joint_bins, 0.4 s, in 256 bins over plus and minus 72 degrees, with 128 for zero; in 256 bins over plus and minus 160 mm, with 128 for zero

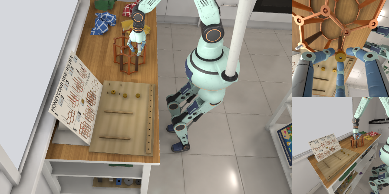R joints 10 15 122 2 35 -166, 374 -68 170, 0 0 -100, -90 43 0, 32, tips 0 -24 146, 21 12 147, -21 12 147. Torso joints 268. Base. Camera 570 1184 1189, -14 -65 -75, -99 15 6

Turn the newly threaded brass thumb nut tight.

128 128 128 128 128 130 41 128 132 128 124 127 128 131 126 128 128 128 128 128
